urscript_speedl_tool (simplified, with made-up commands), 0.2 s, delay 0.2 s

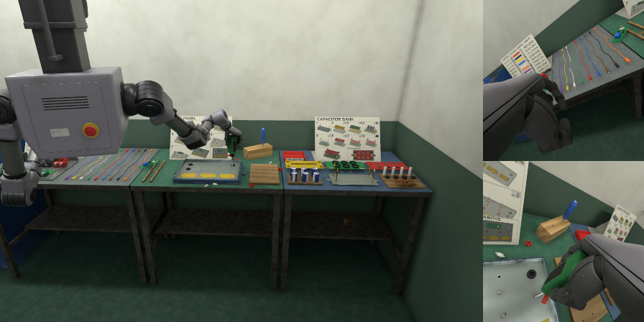R -64 635 1684, -4 100 2, 72 1 70, 35, tips 16 20 124, 23 71 126, 5 71 125, -13 69 121, -32 65 109. L -929 592 1362, 0 100 0, 20 0 -98, 6, tips 16 -31 108, 22 -61 109, 5 -43 74, -11 -40 66, -27 -38 60. Base. Camera 1599, 0 40 92, 100 1 0

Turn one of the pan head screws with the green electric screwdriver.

right: speedl(in_tool([-0.001, 0.004, 0.001, 0.00, 0.00, 0.00]), a=5)
right: rq_move(201)
right: set_thumb([0.000, 0.000, 0.000])
right: set_index([0.000, 0.000, 0.000])
right: set_middle([0.000, 0.000, 0.000])
right: set_ring([0.000, 0.000, 0.000])
right: set_little([0.000, 0.000, 0.000])
left: speedl(in_tool([0.000, 0.000, 0.000, 0.00, 0.00, 0.00]), a=5)
left: rq_move(239)
left: set_thumb([0.000, 0.000, 0.000])
left: set_index([0.000, 0.000, 0.000])
left: set_middle([0.000, 0.000, 0.000])
left: set_ring([0.000, 0.000, 0.000])
left: set_little([0.000, 0.000, 0.000])
set_base([0.000, 0.000, 0.00])
